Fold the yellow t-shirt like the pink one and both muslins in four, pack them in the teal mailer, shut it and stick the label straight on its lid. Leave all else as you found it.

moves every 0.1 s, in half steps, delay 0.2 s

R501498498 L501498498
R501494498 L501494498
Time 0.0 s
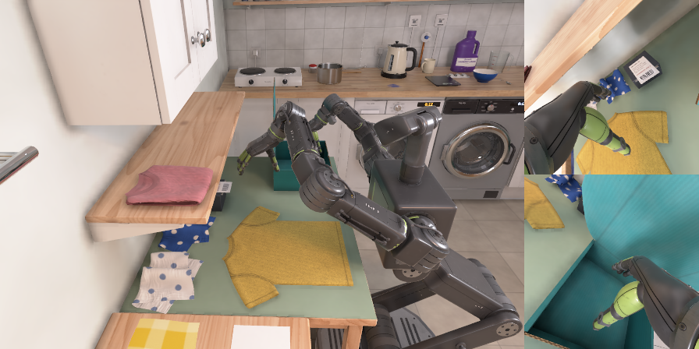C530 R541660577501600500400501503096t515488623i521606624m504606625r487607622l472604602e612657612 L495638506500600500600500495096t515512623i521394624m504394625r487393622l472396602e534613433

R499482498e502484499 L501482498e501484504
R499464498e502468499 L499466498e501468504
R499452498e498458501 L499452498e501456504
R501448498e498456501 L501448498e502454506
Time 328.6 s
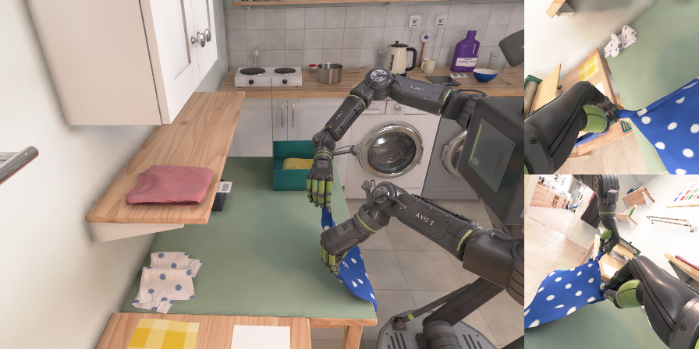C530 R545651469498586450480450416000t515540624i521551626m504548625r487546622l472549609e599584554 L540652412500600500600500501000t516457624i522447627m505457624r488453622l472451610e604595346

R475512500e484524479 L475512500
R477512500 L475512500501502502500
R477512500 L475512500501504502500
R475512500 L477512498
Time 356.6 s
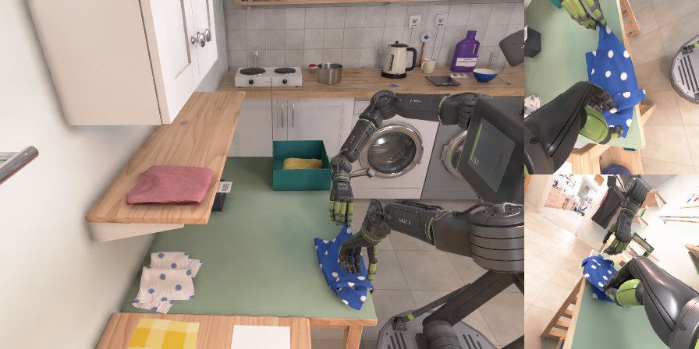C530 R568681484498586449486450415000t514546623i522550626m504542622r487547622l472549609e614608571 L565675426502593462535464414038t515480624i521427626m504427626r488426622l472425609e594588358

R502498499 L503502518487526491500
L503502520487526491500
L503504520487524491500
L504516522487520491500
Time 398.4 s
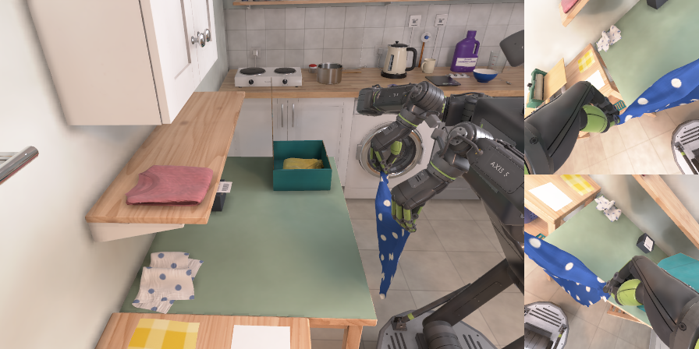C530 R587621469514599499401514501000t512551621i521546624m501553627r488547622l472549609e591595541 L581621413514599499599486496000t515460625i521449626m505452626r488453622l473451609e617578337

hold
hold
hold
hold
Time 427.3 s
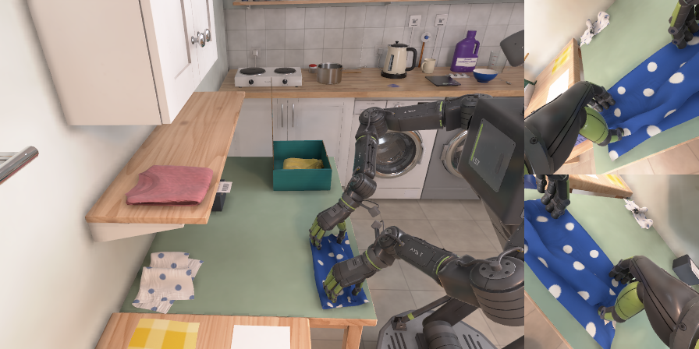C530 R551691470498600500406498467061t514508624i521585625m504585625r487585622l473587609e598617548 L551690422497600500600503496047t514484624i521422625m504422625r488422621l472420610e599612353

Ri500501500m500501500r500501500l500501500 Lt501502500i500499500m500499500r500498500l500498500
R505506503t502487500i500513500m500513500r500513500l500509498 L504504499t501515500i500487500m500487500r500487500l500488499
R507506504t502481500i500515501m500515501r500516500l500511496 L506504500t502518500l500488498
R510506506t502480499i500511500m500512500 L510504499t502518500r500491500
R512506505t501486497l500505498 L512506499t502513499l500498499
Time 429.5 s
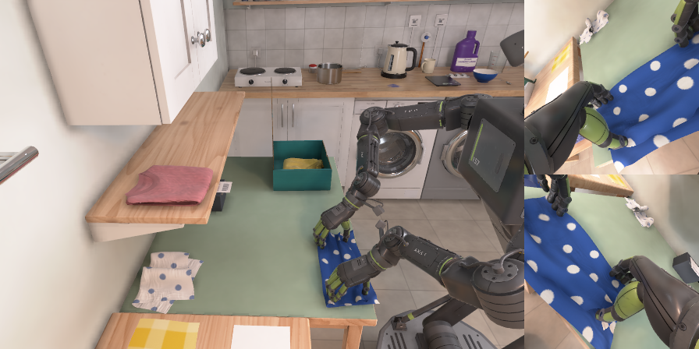C530 R555691471498600500406498467072t515501625i520587626m504589625r487585622l473583611e599617550 L555690422498600500600502497075t515500625i521409625m504409625r488408622l473409609e600613352

R493502483 L490502478r500506500l499503500
R493502481t501501500 L488502478t499494500m500503500r500504500l499500499
R493502483 L488502478t499496500i500502500m500503500r500504500l499501498
R493502483 L488502478i500502500m500503500r500504500
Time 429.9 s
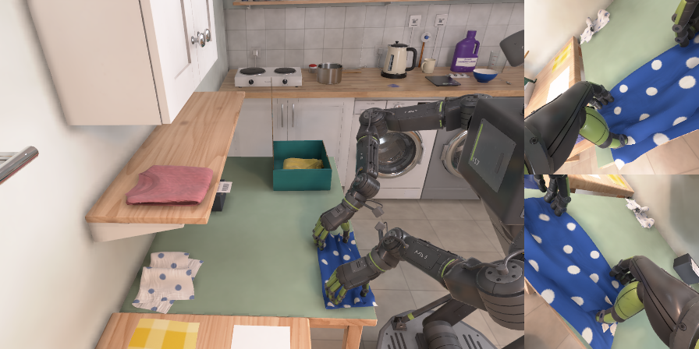C530 R554691469498600500406498467074t514499625i520587625m504589625r487583622l472584609e598617548 L553690420498600500600502497068t517496624i521414625m504411625r488415622l474417611e601612351

R495502483 L488502480t498497500l499501498
R493502483 L488502480i500502500m500502500r500502500l499501499
R493500483 L488502478r500502500
R493502483 L488502478m500502500
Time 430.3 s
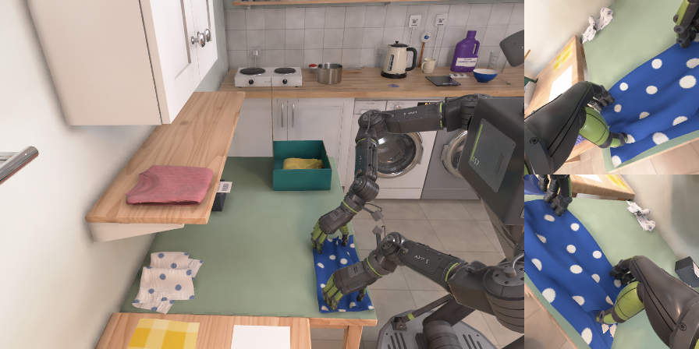C530 R552691465498600500406498467075t514498624i520587625m504589625r487583622l472585609e596618544 L551690416498600500600502497064t517494624i521417625m504414625r488420622l473418609e603611349

R493502483 L488502480r500502500l500501500
R493502483 L488502480i500501500
R494502485 L488502480t498503500i500492500m500493500r500487500l500493501
R494502485 L490502480t498505500i500491500m500492500r500486500l501489500
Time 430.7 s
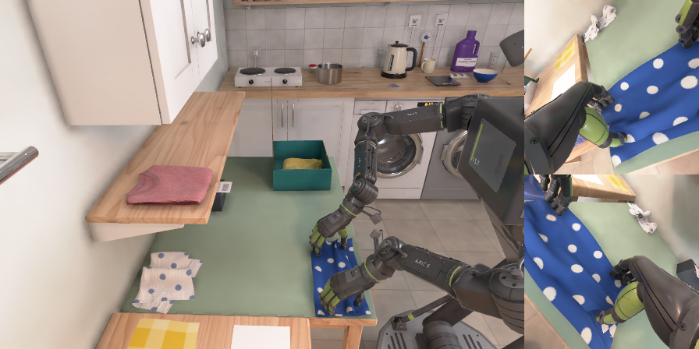C530 R551691461498600500406498467075t514498624i520587625m504589625r487583622l472585609e595619541 L548690412498600500600502496062t517494624i521418625m504416625r488422622l472420609e604610347

R493502483 L490502480m500494500l501491499
R494502485 L490502480t497503500l500495499
Ll499497499
R501502498500500500500
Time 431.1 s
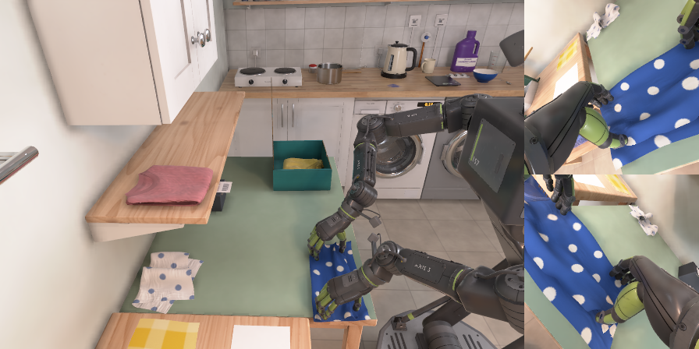C530 R549691458498600500406498467075t514498624i520587625m504589625r487583622l472585609e594619537 L545690408497600500600503497074t517499624i521410625m504409625r488409622l473410609e606610346

Lt497498500
hold
Lt497497500
hold
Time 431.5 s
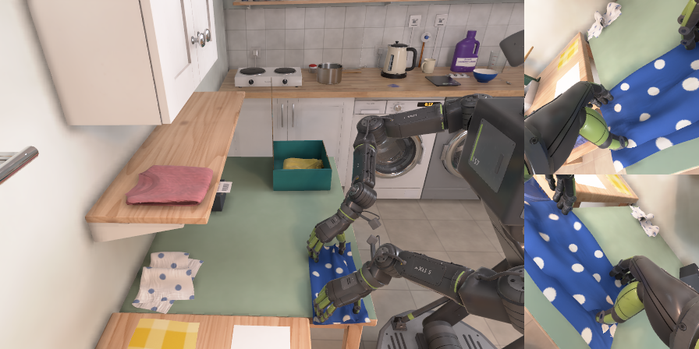C530 R548691456498600500406498467075t514498624i520587625m504589625r487583622l472585609e593619536 L545690407497600500600503497076t515500624i521409625m504409625r488408622l472407608e606609345

L501500498t498496500
R502502499 L500500494
R501502496 L500502492t498496501
R500502494 L502502491
R502502493 L502502491t499497501
hold
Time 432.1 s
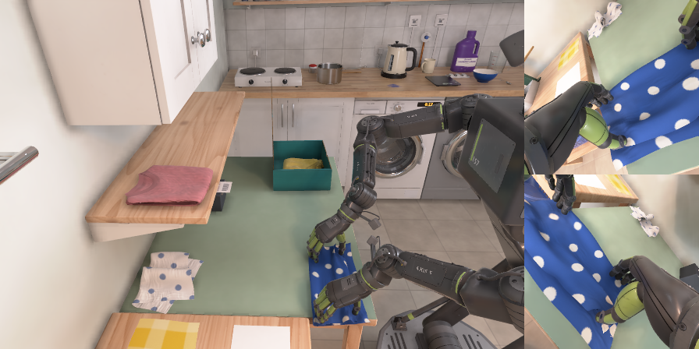C530 R548691456498600500406498467075t514499624i520587625m504589625r487583622l472585609e593620535 L544690406497600500600503497074t514498624i521409625m504409625r488408622l472407608e606609345

Lt499498500
hold
hold
R503472505500502500500t501505501i500498500m500499500 L501476498499512498500t500495499i500506500m500505500r500505500l500505501
R503446510499504498500t502518501i500492500m500495500 L501452498499526496500t500492499
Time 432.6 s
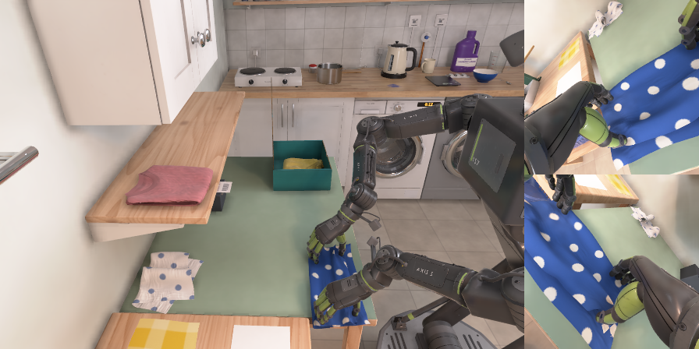C530 R548691455498600500406498467074t514499624i520587625m504589625r487583622l472585609e593620534 L544689405497600500600503497073t515497625i521409625m504409625r488408622l472407608e607609344

R503446520498506499500t502531498i500484499m500491499r500499500l500499500 L501454498502532499500t501497500i500506500m500505500r500505500l500506501
R506464531498508499500t503540492i500479497m500487498r500497500l500497500e503476528 L503474495502532499500t500499500i500502500m500501500r500507500l500506500
R504476530500506500500t499497499i501499500m500495500r500495500l500496500 L503486495502526499500t500493500i500505500m500502500r500507500l500506500
R502488516t499486502m500499501 Lt500499500i500501500m500501500r500501500l500499500
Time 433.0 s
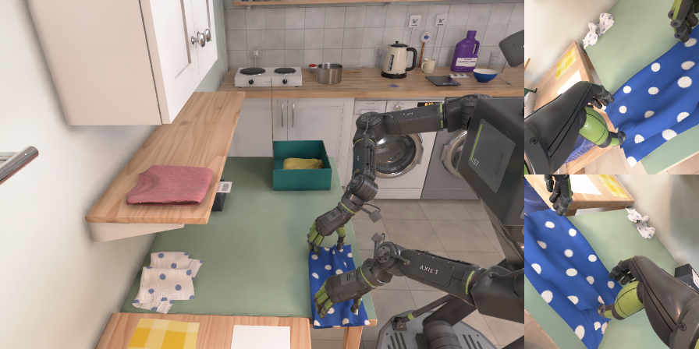C530 R548684457499600500405499469050t516517625i520578625m504583625r487583622l472585609e593616537 L544683404499600501598501481061t515491624i521415625m504414625r488413622l472412609e609604341

Rr500498500 Lt501492500i500505500m500503500l500497500
Ri500503500 Lt500502500i500499500m500502500
R502494506 L502496501500504500500t500502500
R503486520500504500500 L504490499502516499500
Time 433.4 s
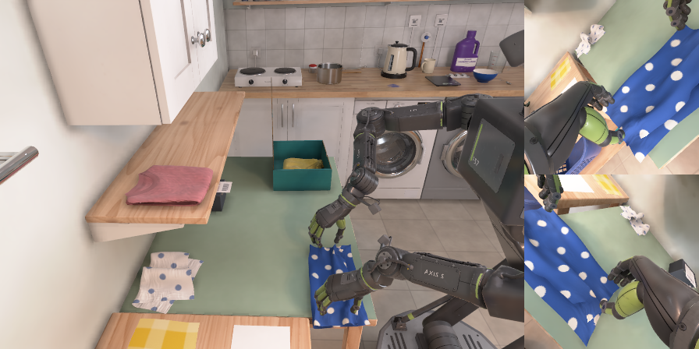C530 R549681460499600500404499472045t515518624i521577625m504578625r487578622l472581609e593613540 L544681403500600501595501470055t515487624i521419625m504416625r488417622l472415609e611602340

R505478532500506500500 L503486495502528501500
R506474536500508500500 L502484493502532501500
R506474536500508500500 L500484494504532501500
R505476534500506500500 L500486494504532501500
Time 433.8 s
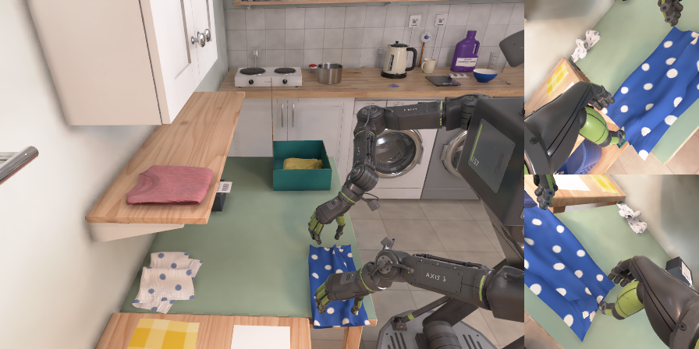C530 R549679464500600500403500474047t515516625i521578625m504578625r487578622l472581609e594612543 L545680403500600503591501459056t515489624i521418625m504417625r488417622l472414609e612600339

R503476534500506500500 L500486494502532501500
R504474536500508500500 L501484496502532501500e505500497
R506476536500508500500 L501486496504532501500
R506480536500506500500e514484527 L504492493507532502500
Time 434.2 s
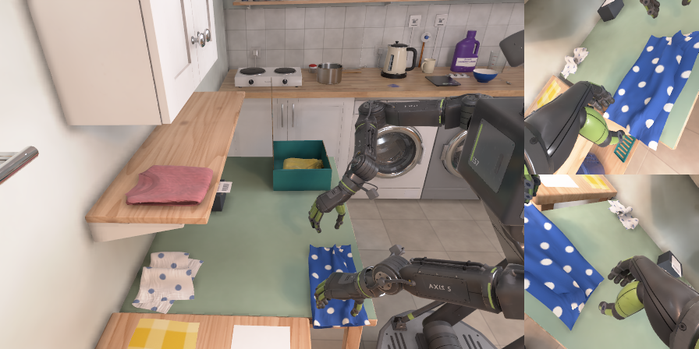C530 R549674471499600500402500479047t515516625i521578625m504578625r487578622l472581609e597609549 L544678401500600505579503439057t515489624i521418625m504417625r488417622l472414609e613595338

R504484538500506500500e513484524 L504496493509530504500
R504484538500508500500 L502500491514530505500
R506486538499508498500 L502502491514530505500
R504486538500506500500 L502500491514530507500
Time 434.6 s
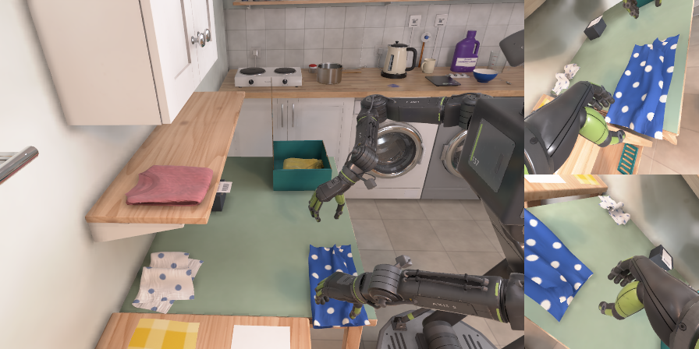C530 R550669479499600500401499484047t515516625i521578625m504578625r487578622l472581609e600606555 L544676400500599510563508423057t515489624i521418625m504417625r488417622l472414609e615600336

R505488540500506500500 L502500491514530507500
R505488540500508500500 L502502491514528507500
R504488538500508500500 L502502491514528507500
R506488538500506500500 L502502491514530505500
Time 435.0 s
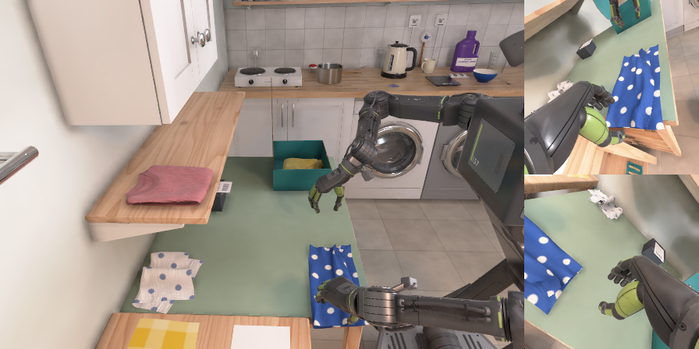C530 R551667487500600500401500490047t515516625i521578625m504578625r487578622l472581609e604605561 L544676398499598521544519412057t515489624i521418625m504417625r488417622l472414609e617607336

R506488538500506500500 L500502492514530505500
R505488540500508500500e518486520 L500504494516526506500
R505490542500508500500 L501506496519524507500
R507492542500506500500 L501510498521522509500e482546532
